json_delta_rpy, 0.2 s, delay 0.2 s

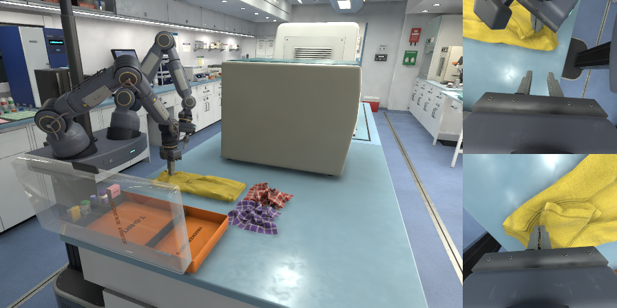R 361 98 31, 0 0 -100, 92 -38 0, 2. L 329 236 114, 0 -42 -91, -99 -15 7, 31. Base. Camera 1077 -946 579, -35 87 -34, 93 38 2

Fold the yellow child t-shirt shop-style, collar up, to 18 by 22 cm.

{"right": {"position": {"x": -0.9, "y": 0.3, "z": -1.0}, "grip": 0.22}}
